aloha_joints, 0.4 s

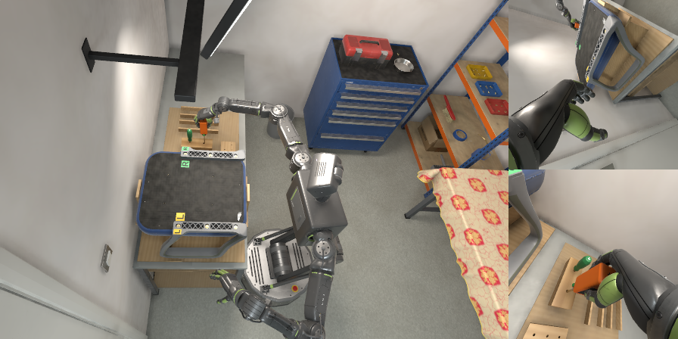R joints 89 84 -92 70 90 -51 3, 476 -642 998, 0 1 -100, 96 -29 0, 36, tips 12 23 124, 22 72 126, 5 76 125, -13 66 122, -27 68 109. L joints 67 68 -36 102 106 -78 -71, 488 303 1166, 58 0 -81, 2 100 1, 73, tips 15 -3 125, 21 -91 126, 4 -91 125, -13 -91 122, -27 -92 108. Torso joints 450. Base. Camera 567 560 2486, -19 -50 -84, -98 15 13
[1.172, 1.192, -0.622, 1.782, 1.853, -1.362, -1.233, 0.76, 0.015, -0.003, 0.125, 0.021, -0.091, 0.126, 0.004, -0.091, 0.125, -0.013, -0.091, 0.122, -0.027, -0.092, 0.108, 1.562, 1.470, -1.606, 1.215, 1.564, -0.884, 0.046, 0.38, 0.012, 0.023, 0.124, 0.022, 0.072, 0.126, 0.005, 0.076, 0.125, -0.013, 0.066, 0.122, -0.027, 0.068, 0.109, 0.450, 0.000, 0.000, 0.000]

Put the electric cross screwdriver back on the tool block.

[1.173, 1.191, -0.622, 1.782, 1.853, -1.362, -1.233, 0.76, 0.015, -0.002, 0.125, 0.021, -0.091, 0.126, 0.004, -0.091, 0.125, -0.013, -0.091, 0.121, -0.027, -0.092, 0.108, 1.549, 1.467, -1.610, 1.211, 1.570, -0.868, 0.044, 0.21, 0.018, 0.064, 0.106, 0.020, 0.047, 0.118, 0.004, 0.058, 0.119, -0.012, 0.063, 0.121, -0.027, 0.068, 0.109, 0.450, 0.000, 0.000, 0.000]
